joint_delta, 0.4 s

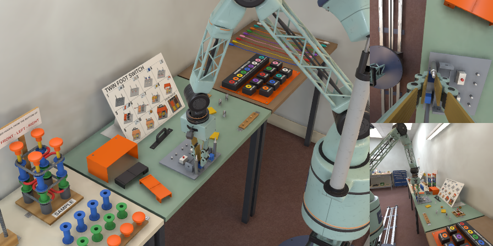R joints -30 37 128 -19 19 -41, 538 255 73, 0 -13 -99, 100 -2 0, 17. Torso joints 154. Base. Camera -326 1623 1443, 46 -66 -59, -82 -57 1

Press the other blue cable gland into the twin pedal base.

R498507499494495508483 B500500500
